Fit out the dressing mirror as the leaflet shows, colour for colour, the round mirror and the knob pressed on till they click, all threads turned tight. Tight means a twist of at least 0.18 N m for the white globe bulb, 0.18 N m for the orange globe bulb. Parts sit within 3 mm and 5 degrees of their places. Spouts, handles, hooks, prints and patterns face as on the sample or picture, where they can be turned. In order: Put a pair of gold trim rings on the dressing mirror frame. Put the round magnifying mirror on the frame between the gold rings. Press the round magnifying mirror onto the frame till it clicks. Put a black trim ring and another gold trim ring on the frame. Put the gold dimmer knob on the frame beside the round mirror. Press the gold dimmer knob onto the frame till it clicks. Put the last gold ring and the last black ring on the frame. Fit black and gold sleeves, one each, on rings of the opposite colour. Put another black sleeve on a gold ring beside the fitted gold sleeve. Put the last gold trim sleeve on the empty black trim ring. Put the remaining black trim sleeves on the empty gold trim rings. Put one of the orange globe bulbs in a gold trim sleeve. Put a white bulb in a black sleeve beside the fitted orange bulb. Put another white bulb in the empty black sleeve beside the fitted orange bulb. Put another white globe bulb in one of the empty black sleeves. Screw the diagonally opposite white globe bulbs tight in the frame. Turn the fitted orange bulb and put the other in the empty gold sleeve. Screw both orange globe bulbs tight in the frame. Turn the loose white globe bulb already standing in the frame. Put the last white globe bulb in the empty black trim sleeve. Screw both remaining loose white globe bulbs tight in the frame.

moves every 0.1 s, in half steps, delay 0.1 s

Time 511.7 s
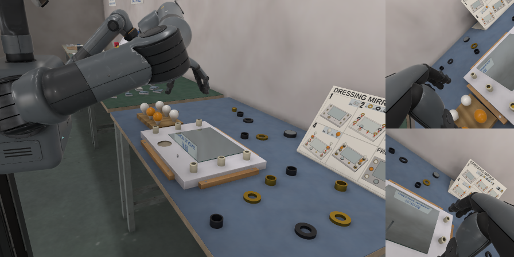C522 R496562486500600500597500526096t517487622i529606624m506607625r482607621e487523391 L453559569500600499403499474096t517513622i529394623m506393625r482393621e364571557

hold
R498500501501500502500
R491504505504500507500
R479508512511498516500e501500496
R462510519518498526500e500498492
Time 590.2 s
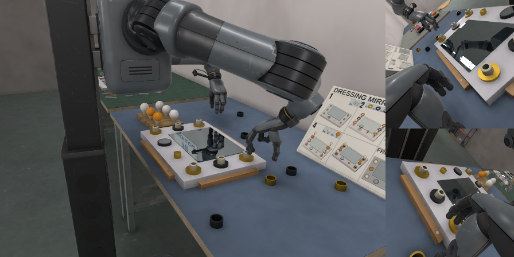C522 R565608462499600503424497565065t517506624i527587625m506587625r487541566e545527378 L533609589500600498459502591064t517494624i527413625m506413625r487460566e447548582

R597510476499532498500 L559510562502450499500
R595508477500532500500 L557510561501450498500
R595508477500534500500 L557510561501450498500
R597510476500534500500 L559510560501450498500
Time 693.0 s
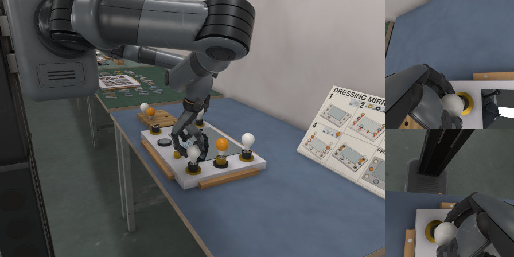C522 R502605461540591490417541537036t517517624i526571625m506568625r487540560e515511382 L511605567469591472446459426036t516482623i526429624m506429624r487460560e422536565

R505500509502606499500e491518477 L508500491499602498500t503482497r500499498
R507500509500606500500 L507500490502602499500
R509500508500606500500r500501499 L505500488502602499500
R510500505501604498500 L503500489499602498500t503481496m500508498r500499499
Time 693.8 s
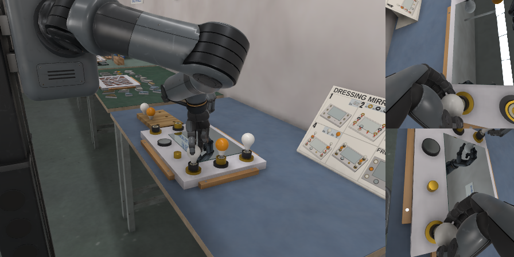C522 R504605461489591460540541582036t516517624i526570625m506568625r487542557e511522375 L511605566472591531426459553036t517483623i526430624m506430624r487458557e422531567

R509500495499608498500 L493500491498604501500
R506500492499606498500 L493500491498604501500
R504500493499604498500e495526504 L492502494500602500500
R504500491499606498500 L492502494500604500500e514490498
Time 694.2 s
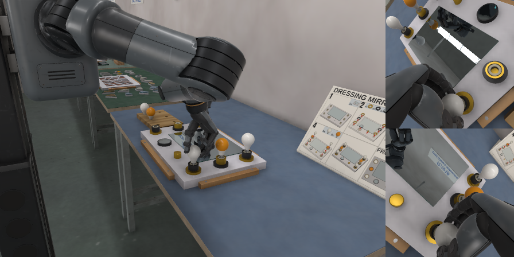C522 R504605461464591480587541529036t515517624i526570625m506568625r487542557e510528374 L510605566502591542485459590036t518483623i526430624m506430624r487458557e424530566

R502500491498606499500 L491500496499604502500
R497500490498606499500 L492502500499602502500
R495500491498606499500t505522496r500501499e491530507 L492502500499602502500
R493500491498604501500e491528507 L492502502501604502500
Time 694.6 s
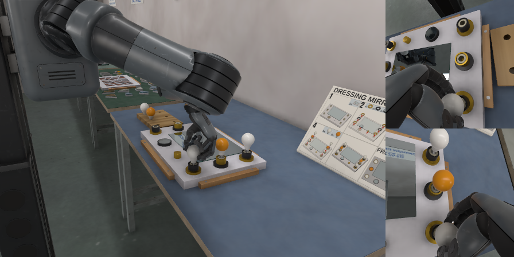C522 R504605460461591513580541457036t515517624i526570625m506569625r486542557e508534375 L510605566531591529553459574036t518482623i526429624m506430624r487458557e426528566

R494500493498586501500 L493502504501604502500
R495500497498562501500 L495502505501600502500
R498500499498534501500 L497502505501584504500
L497502503501562502500
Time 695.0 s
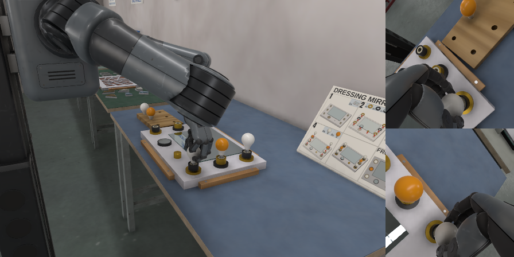C522 R504605459471591530550541424036t516518624i526570625m506569625r486543556e506539375 L510605566542591501589459520036t518482623i526429624m506430624r487458557e428527565

L498502501501534502500t499481496r500499499
hold
hold
Rt503516497i499492498m500493498 L498500499t500486498i500506499m500506498
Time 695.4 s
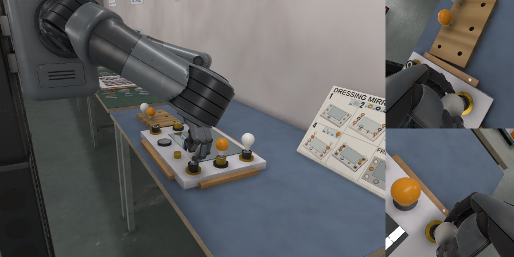C522 R504605459471591530550541424037t516517624i526571625m506569625r486543556e506539375 L510605567541591495591459507037t517483624i526429624m506430624r486457556e428527565

R500498500t501505499i500497499m500497499 Lt500495500i500502500m500502500
Rt500499500i500501500m500501500 L499500498t500501500i500499500m500499500
R500500500t500499500i500501500m500501500 L500500500i500499500m500499500
Rt500498500i500502500m500501500 Lt500501500i500498500m500498500
R500500500500496500500t500498500i500502500m500502500 L500500500500496500500t500502500i500498500m500498500
R502500499500476500500t500495500i501506500m500507499r500499502 L499500498500476500500t500505500i501494500m500493500r500501502
R502500501500452500500t501495500i501508500m500512499r500499505 L499500496500452500500t500506500i501493500m500491500r500501505e498500501
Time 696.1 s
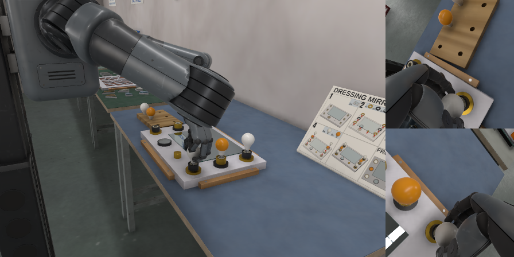C522 R504605460470591529553541426043t516514624i526574625m506572625r486543556e506538375 L510605567541591497591459510042t517485624i526426624m506427625r486457556e428527565

R504500505500426500500t501498500m500509500r500499505 L500500494500426500500t500502500r500501505
R506500507500408500500m500504500r500499505e512468499 L502498491498408501500i500497500r500501505
R504500507500400500500t500501500r500499505e512466499 L504500491498400501500r500501505
R502500508500398500500r500499505e510470497 L506500492500398500500t499499500r500501504
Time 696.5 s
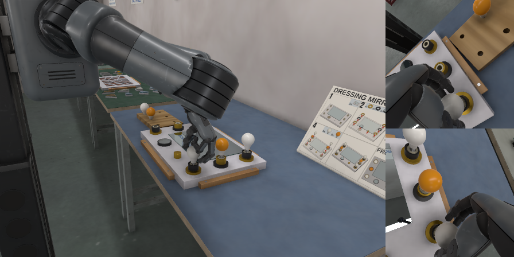C522 R505605460459591507585541468054t517511624i527581625m506582625r487541563e509532375 L510605566536591520570459559053t517488624i527419624m506418625r487459563e427528565

R500500508500400500500e509470495 L507500494500398500500r500501503
R498498509501400502500 L507498496499400498500e487500506
R496498507501398502500 L508498498499398498500e485498506
R495500505502398499500 L508498498498398501500e487502504
